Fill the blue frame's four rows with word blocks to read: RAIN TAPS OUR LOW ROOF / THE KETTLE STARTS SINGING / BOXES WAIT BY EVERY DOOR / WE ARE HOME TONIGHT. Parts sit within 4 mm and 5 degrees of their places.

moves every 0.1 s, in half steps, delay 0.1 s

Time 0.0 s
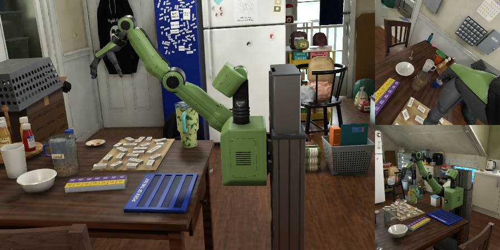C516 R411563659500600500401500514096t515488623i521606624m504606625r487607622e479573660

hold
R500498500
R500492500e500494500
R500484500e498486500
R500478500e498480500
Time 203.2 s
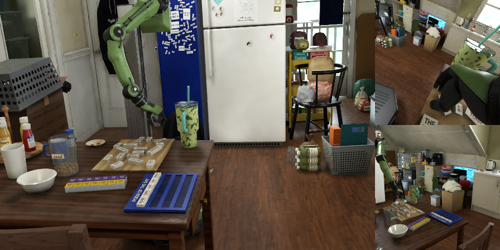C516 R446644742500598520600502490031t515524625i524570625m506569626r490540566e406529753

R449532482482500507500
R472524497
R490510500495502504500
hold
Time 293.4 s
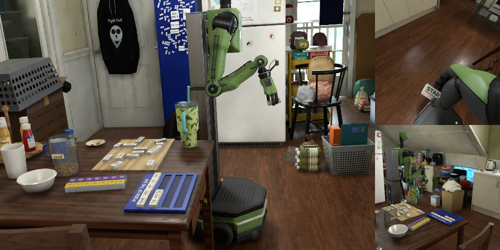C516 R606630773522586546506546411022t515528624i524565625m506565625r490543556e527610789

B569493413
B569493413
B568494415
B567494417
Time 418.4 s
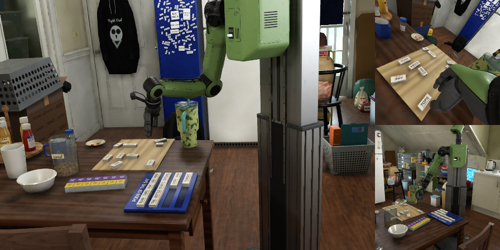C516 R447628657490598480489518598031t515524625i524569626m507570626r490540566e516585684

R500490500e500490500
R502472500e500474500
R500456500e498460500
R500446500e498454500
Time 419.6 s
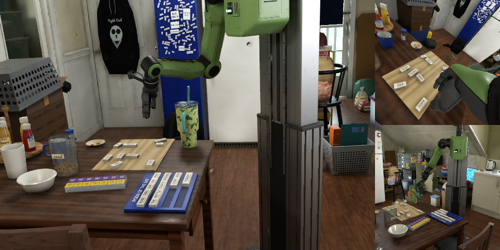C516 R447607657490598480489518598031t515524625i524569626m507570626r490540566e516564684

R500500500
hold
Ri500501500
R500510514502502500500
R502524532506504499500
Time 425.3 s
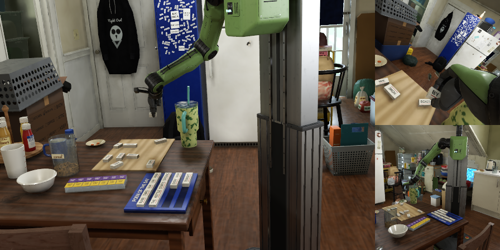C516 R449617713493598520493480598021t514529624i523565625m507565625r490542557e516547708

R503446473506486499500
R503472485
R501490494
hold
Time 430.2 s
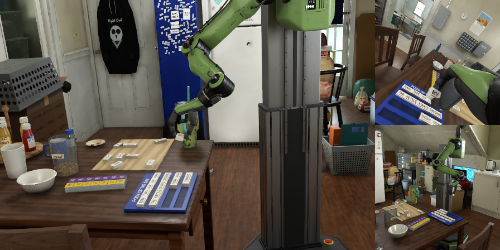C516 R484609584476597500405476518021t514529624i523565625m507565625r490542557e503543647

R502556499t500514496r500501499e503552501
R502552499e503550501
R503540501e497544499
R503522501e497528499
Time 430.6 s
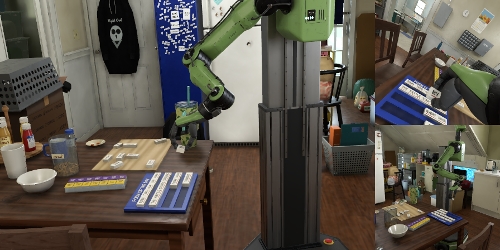C516 R484620584476597500404477518021t514529624i523565625m507565625r490543556e503553647

hold
hold
hold
R500500500
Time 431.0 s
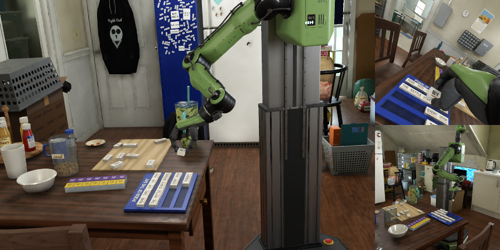C516 R485621584476597500405476518021t514529624i523565625m507565625r490543556e503557647

hold
R492512502
R479532508501498497500
R463556513501498495500
R455574518503500493500
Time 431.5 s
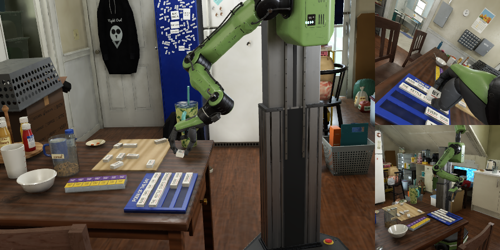C516 R483624584476597500404477517021t514529624i523565625m507565625r490543556e503557648

R453586519501500490500
R460590519500500488500
R472584516500500488500
R487568510501500490500
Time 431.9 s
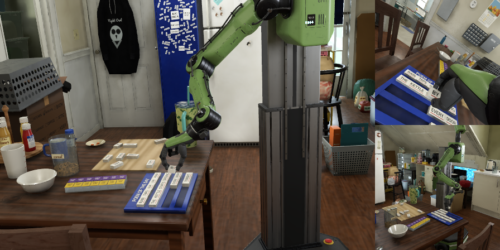C516 R474641588483599501403483517021t514529624i523565625m507565625r490543556e507561648

R497550507499500491500
R502534503499500494500
R501520502
R500508500502500499500t502513496i500494498
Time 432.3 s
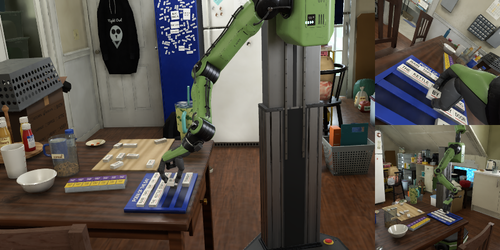C516 R473653589490599501402490517021t514529624i523565625m507565625r490543556e512567646

hold
hold
hold
hold
hold
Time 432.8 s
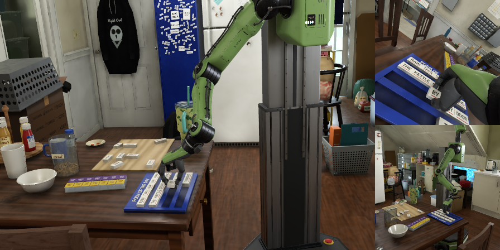C516 R473654590490599502402490517021t514529624i524565625m507565625r490543556e512567645

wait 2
R500508500499502498500
R502516499
R502520499498502497500
R500516500
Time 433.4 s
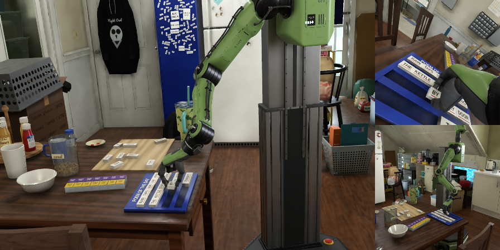C516 R473656589491600502402491518021t514529624i524565625m507565625r490543556e513568645

R500512500499500498500
R500506500
hold
R500500500
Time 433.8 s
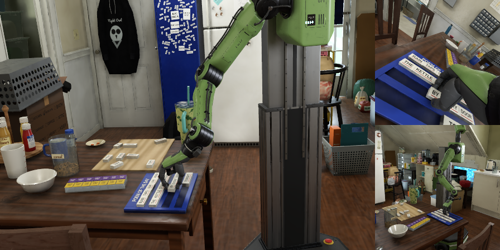C516 R473658589493600501402493518021t514529624i524565625m507565625r490543556e514569644

R503500501
R504502500500500500500
R504502502
hold
R502500503
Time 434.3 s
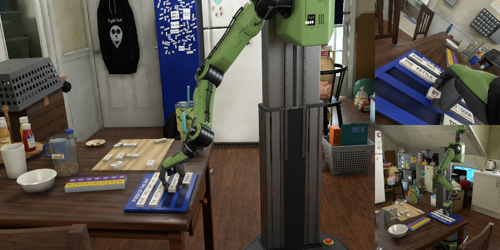C516 R473658590493600501402493518021t514529624i524565625m507565625r490543556e514569644

R502502503
R502502503500500500500
hold
hold
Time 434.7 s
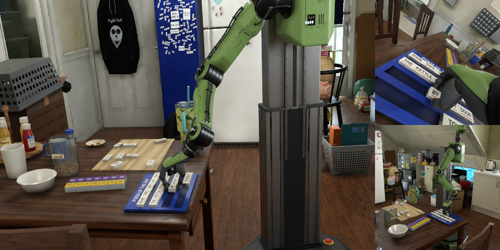C516 R473658590493600501402493518021t515529624i524565625m507565625r490543556e514569644

hold
Rt501506499i499497500m499496499
Rt500499500i500499500m500499500
Rt500498500i500501500m500501500
Rt500497500i500502499m500502499
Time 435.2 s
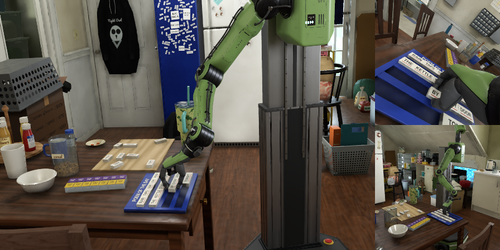C516 R473658590493600501402493518023t515529624i524566626m506566626r490543556e514569644

Rt500497500i500502499m500502499
hold
Rt500496500i500501500m500501500
hold
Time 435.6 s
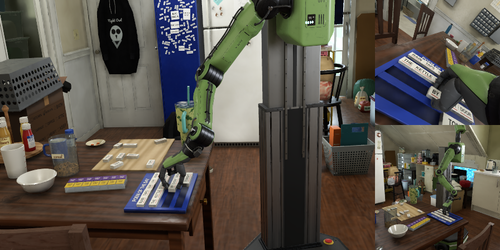C516 R474659590493600501402493518026t515528623i524568625m507569625r490543556e515569644

Rt500496501
hold
Rt500496501
R498498501
R498492501
R498484501499500503500t499496501
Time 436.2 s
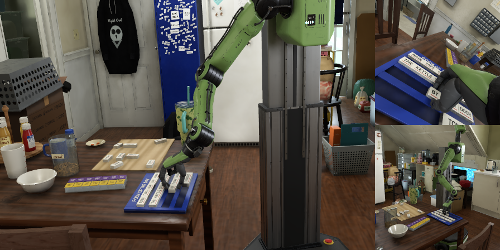C516 R474658590493600501402493518028t515526624i524569625m507569625r490543556e514569644

R499472498500500504500t500500501r500499502
R500462500500500507500t500502500r500499505
R502452499501500509500r500499505
R513444490498502508500r500499505
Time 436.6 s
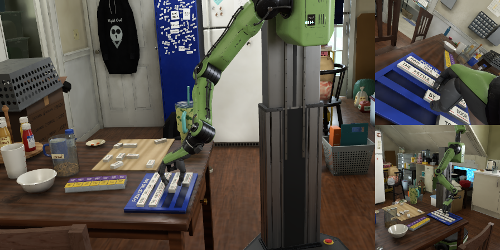C516 R473653590490600501402490518031t515523625i524569625m507569625r490542558e512566646

R534440471495506508500i499500501r500499505
R555444451492510502500r500499504
R570458438491514496500r500499503
R577472433492516491500
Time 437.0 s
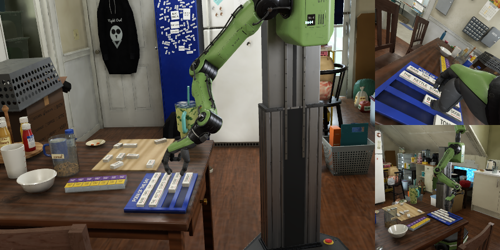C516 R479642585486599498403486522030t515525624i524569626m507569625r490541564e510564647

R578480432493514488500
R578480432492512486500
R578480432491512485500
R578476432493510484500
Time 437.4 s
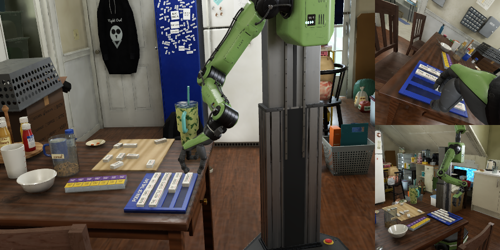C516 R495637571493600493406495533030t515525624i523569626m507569625r490540566e517571638

R579474434493508484500
R578472435493506484500
R578470435494506482500
R570470442495504484500
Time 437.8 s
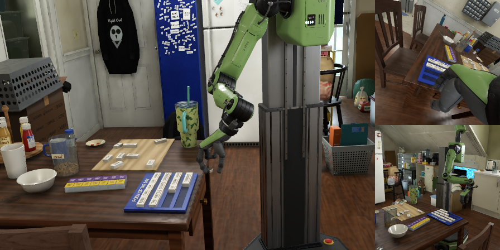C516 R513630556505599487408509539030t515525624i523569626m507569625r490540566e529578624

R557474455496502489500
R536482471498502492500
R518492487
hold
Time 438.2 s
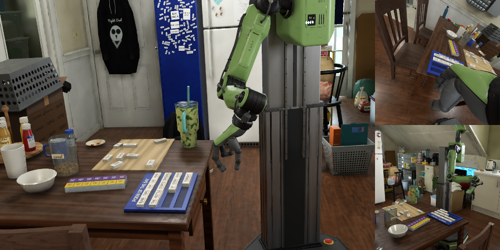C516 R523626548512598485410517540030t515525624i523569626m507569625r490540566e534579619

hold
hold
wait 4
B500500498
R502502499 B500500491
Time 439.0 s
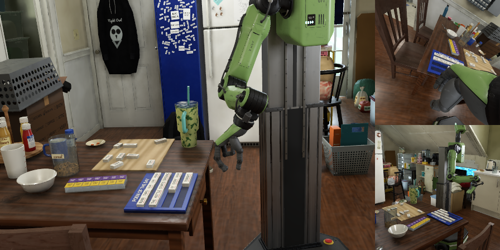C516 R524626548512598485410517541030t515525624i523569626m507569625r490540566e534579618

B500500480
R501500502 B500500469
B500500459
B500500450
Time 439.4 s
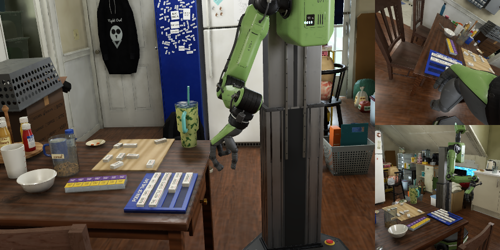C516 R519626552512598485412518545030t515525624i523569626m507569625r490540566e532579622

R498500501 B500500441
B500500434
B500500427
B500500423
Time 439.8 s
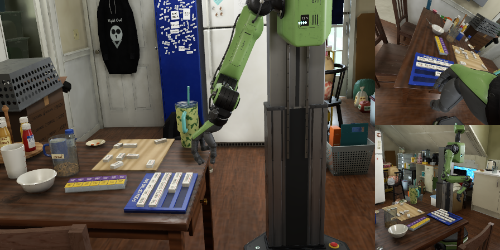C516 R500626571509598483422517560030t515525624i523569626m507569625r490540566e526579639

B500500419
B500500416
B500500414
B500500414
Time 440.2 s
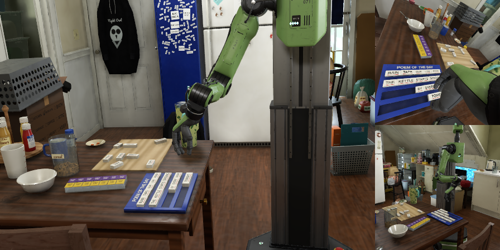C516 R484626594505598481436517575030t515525624i523569626m507569625r490540566e523579654

B500500416
B500500419
B499500423
B499500428
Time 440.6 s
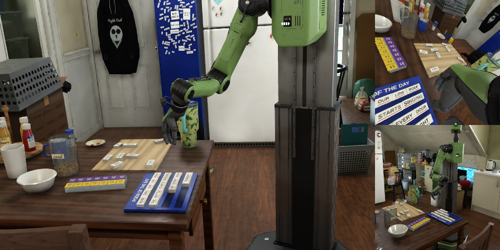C516 R471626629500598481458517589030t515525624i523569626m507569625r490540566e525579679

B500500435
B500500443
B500500452
B500500461
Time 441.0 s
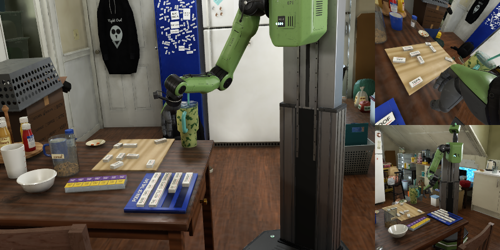C516 R468626652497598481473518595030t515525624i523569626m507569625r490540566e529579690

B500500471
B500500482
R500500498
B507500497
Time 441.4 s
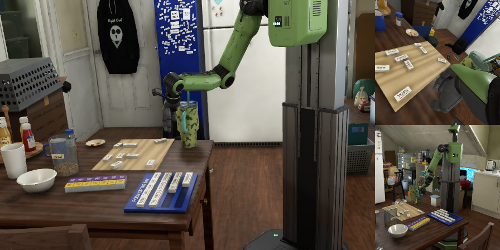C516 R468626665495598481482518597030t515525624i523569626m507569625r490540566e532579697

B519500495
R498500498500500500500 B533500491
B545499488
B555499485
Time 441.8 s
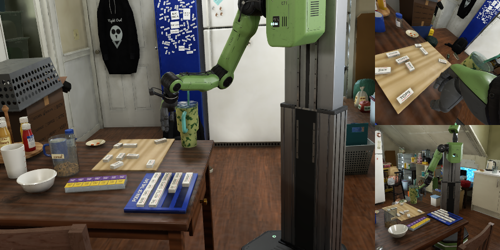C516 R464625663494598481483518597030t515525624i523569626m507569625r490540566e528579694

B563499483
B566499482
B567499480
B563499481
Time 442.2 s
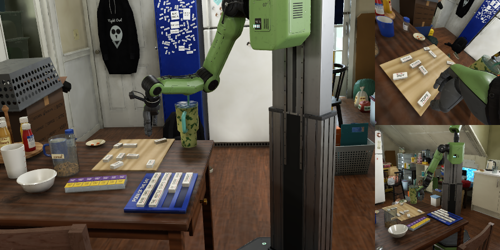C516 R445626653494598481488518598030t515525624i523569626m507569625r490540566e511579682

R500500500 B557499484
B549499486
B538499489
B524500494
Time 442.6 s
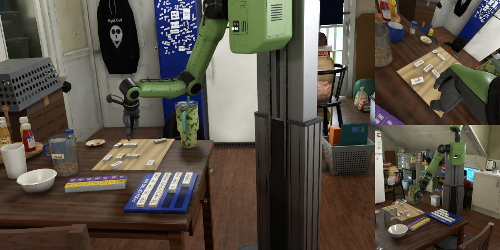C516 R427626645493598482493518598030t515525624i523569626m507569625r490540566e494579670

B510500498
hold
hold
hold
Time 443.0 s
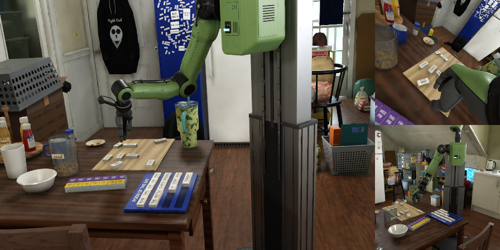C516 R422626643493598482494518598030t515525624i523569626m507569625r490540566e489579667

hold
hold
R501508524506506498500t500498500i500502499m500501500
R507516554512512495500
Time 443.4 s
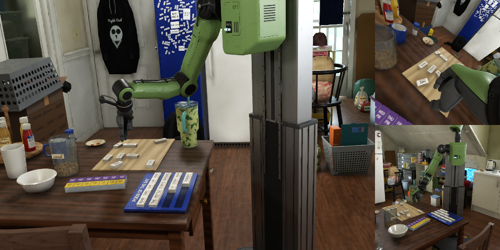C516 R422626643493598482494518598030t515525624i523569626m507569625r490540566e490579668

R506526584520518495500
R505532598522520493500
R503536606524522493500
R505542604522522493500
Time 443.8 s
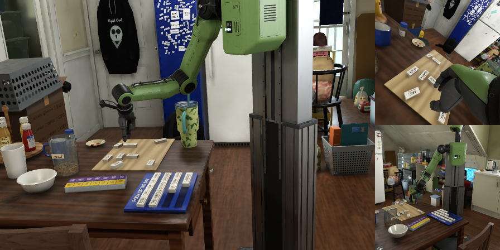C516 R423631659495600494505506600033t514523624i524571625m507570625r490540566e489577673

R507552598518522495500
R508560588512520497500
R509562562506514498500
R508556534
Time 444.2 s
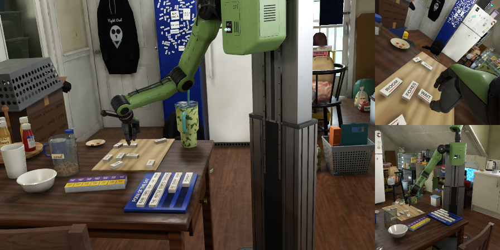C516 R424642679499600507520494598033t514523624i524571625m507570625r490540566e486575676

R506536510498502500500
hold
hold
hold
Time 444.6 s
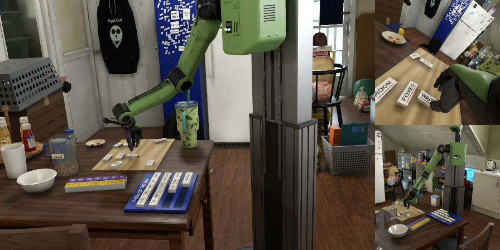C516 R426650683500600507524494597033t514523624i524571625m507570625r490540566e486575674

hold
hold
R500498500
hold
hold
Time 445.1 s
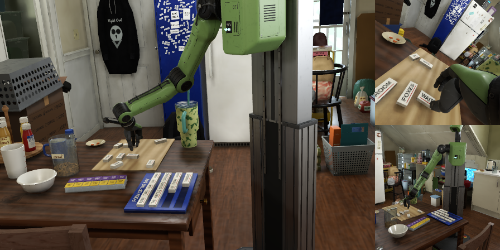C516 R426649683500600507523494597033t514523624i524571625m507570625r490540566e486575674

hold
R490518504498502500500
R484534507496506500500
R486540505494504500500
R494532502496502500500
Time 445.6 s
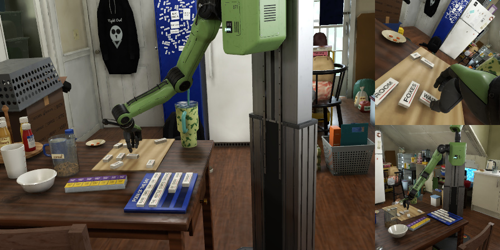C516 R424654684500600505526496596033t514523624i524571625m507570625r490540566e482575670

R500526500496500500500
R502520500496500500500
R502514500
R500508500
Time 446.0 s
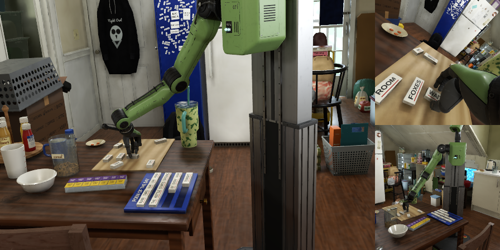C516 R423658684500600502526498597033t514523624i524571625m507570625r490540566e481575668

R500504500
hold
hold
Rt501505500i500497500m500496500
Rt501506500m500495500
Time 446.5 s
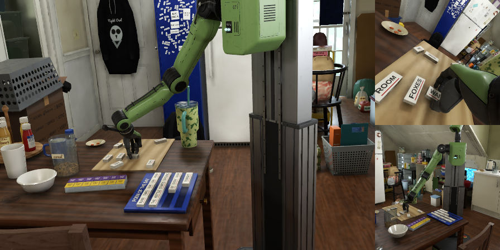C516 R423660684500600501526499597033t515523624i524571625m507570625r490540566e480575668

Rt500505500i500497500m500495500
Rt500505500i500497500m500495500
Rt500499500i500497501m499500500
Ri500497501
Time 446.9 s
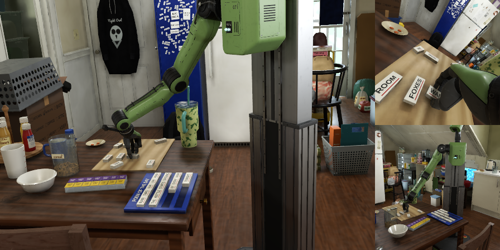C516 R423660684500600501526499597024t515527625i524567625m507565626r490540566e480575668

Rt500503499i500501500m500498499
Rt501509498i500499499m500495499r500500499
Rt501514497i499497498m500493498r500500497
Rt501514496i499494498m500493497
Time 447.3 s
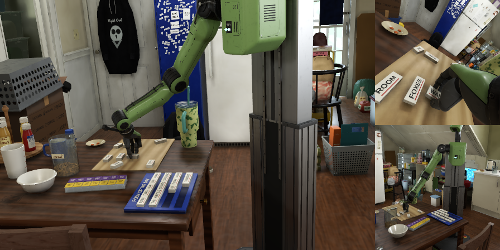C516 R423660684500600501526499597023t515528624i524567625m506565625r490540566e480575668

Rr500500497
R500496500t500513497r500500497
R500488500502500500500m499492498r500500497
R500478500504500500500r500500497
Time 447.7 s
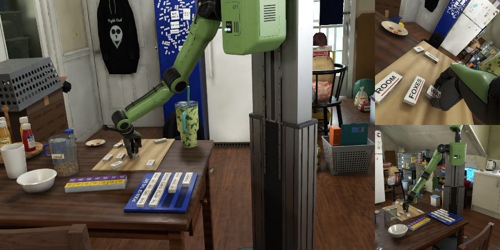C516 R423659684500600501526499597022t516529624i523566625m507565625r490540562e481575668

R500468498504500500500
R500458498506500500500r500501497
R500448496508500500500
R497434482506496500500
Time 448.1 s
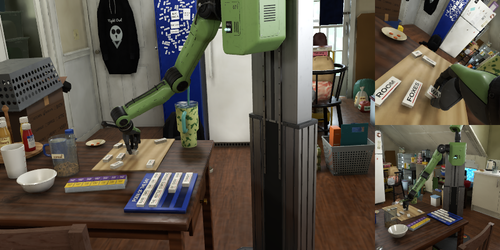C516 R423653684500600505526495596022t515529625i523566625m506565626r490541558e482575671

R494426464502492500500r500501499
R493432440496488500500
R492446424490484500500
R494458414486482501500
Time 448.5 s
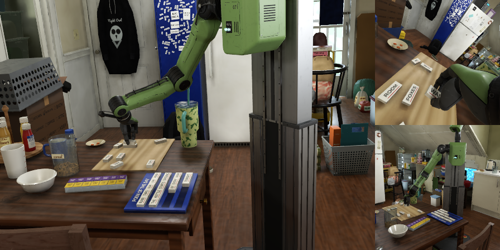C516 R422639678499600506521494598022t515529625i523566625m506565626r490542556e484574674

R494466416484482501500
R494474426486484501500
R497482444488488501500
R498490468
